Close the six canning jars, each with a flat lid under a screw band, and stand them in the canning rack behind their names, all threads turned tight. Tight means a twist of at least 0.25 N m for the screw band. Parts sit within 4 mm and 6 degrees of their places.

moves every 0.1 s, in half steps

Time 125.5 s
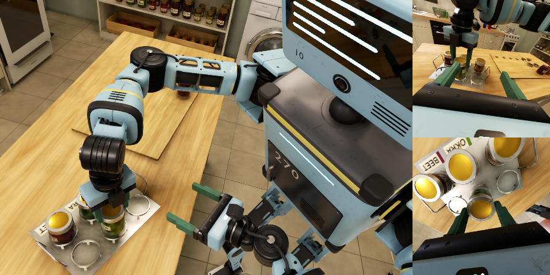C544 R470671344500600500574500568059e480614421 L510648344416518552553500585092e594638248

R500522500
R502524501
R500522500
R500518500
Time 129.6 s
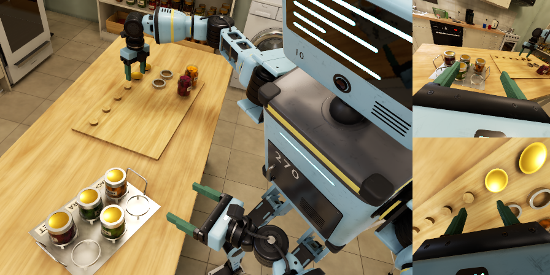C544 R455681511500600499559500581068e532618503 L510648344416517552553500585092e594638248

R490510583502494501500
R493510565502496501500
R495512540502496501500
R497512519
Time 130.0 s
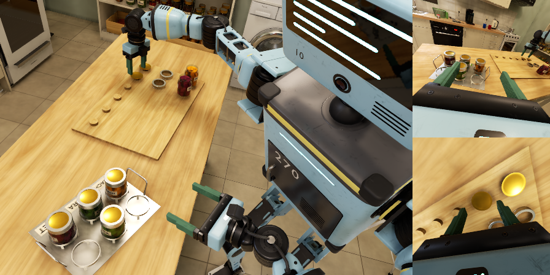C544 R454684523500600500556500583068e528618501 L510648344416517552553500585092e594638248

R497508505
hold
hold
hold
hold
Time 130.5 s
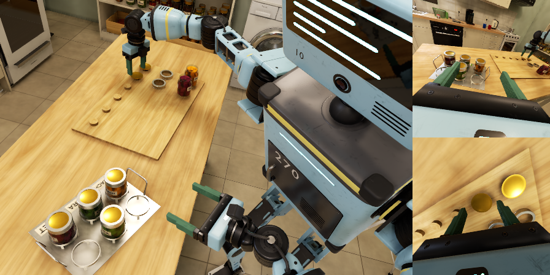C544 R453684523500600500556500583068e527618501 L510648344416517552553500585092e594638248

R502512501
R502522501
R500526500
R498524499
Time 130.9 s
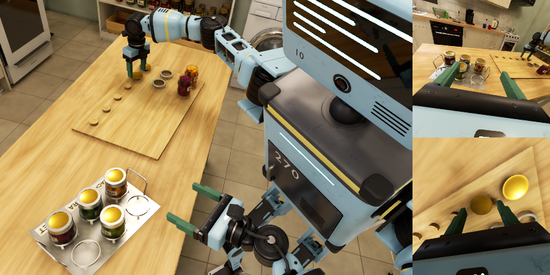C544 R454688523500600500556500583068e527619501 L510648344416517552553500585092e594638248

R500518500
R500512500
hold
hold
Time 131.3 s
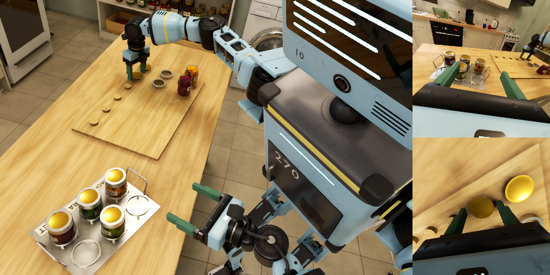C544 R453691523500600500556500583068e526619500 L510648344416517552553500585092e594638248

R502500501500500500481
hold
hold
hold
R500498500
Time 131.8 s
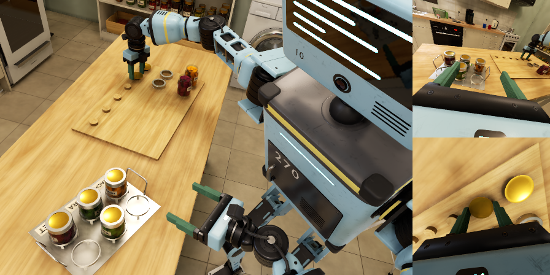C544 R454691523500600500556500583052e526619500 L510648344416517552553500585092e594638248

R500486500500504500500
R507470497500508500500
R533456483498514499500e550502522
R561446474500518500500
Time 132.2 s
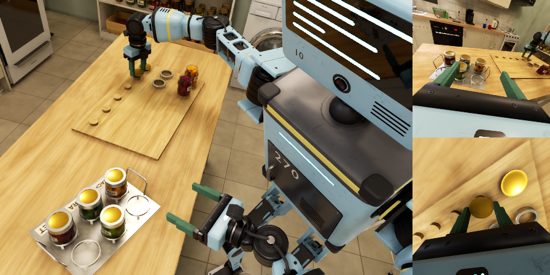C544 R455687522500600500559500581052e531618502 L510648344416517552553500585092e594638248

R581446465500518500500
R592450460500518500500
R596458458498520499500
R598462458499520497500e599496511
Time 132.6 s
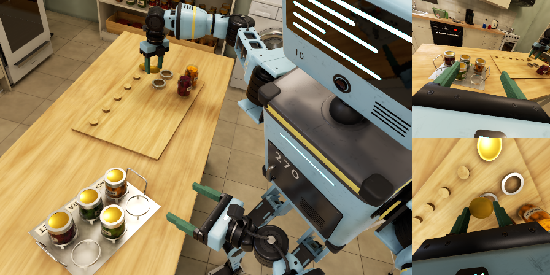C544 R475674514499600501571500570052e553617508 L510648344416517552553500585092e594638248

R599466456498520499500e596500504
R599468456498520499500e598498498
R597474456497518498500e591496494
R590480459497518498500e587496489
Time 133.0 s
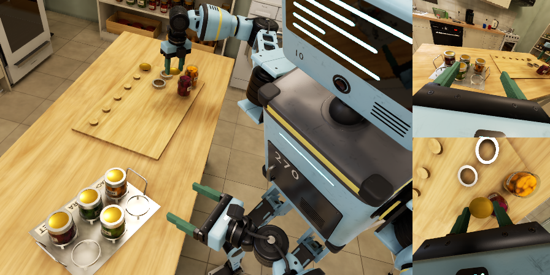C544 R494668506499600501580500560052e574616508 L510648344416517552553500585092e594638248

R574488465498520499500e569498486
R559496472498520499500e555500486
R537504481498514499500e533502491
R520508492498510499500
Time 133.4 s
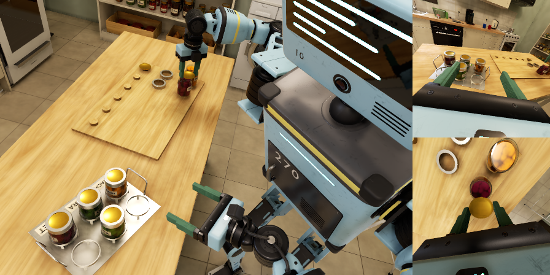C544 R509666500499600501588500548052e587616506 L510647344416517552553500585092e594638248

R508506496
R504502498498502499500
hold
hold
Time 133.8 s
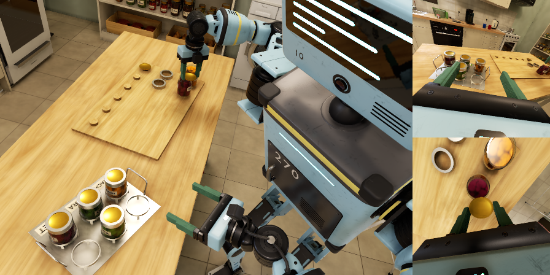C544 R510667499500600500589500546052e588616505 L510648344416517552553500585092e594638248

hold
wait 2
R495502511
R490504522
R483508532
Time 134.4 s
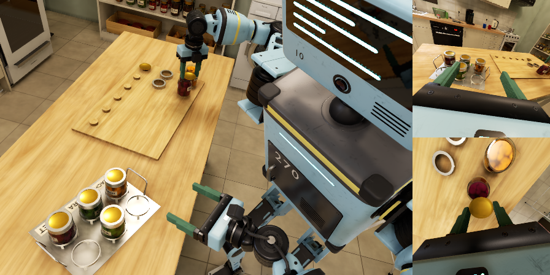C544 R509667501500600500589500546052e587616506 L510648344416517552553500585092e594638248

R481512535
R487514527
R493514514
R497512505
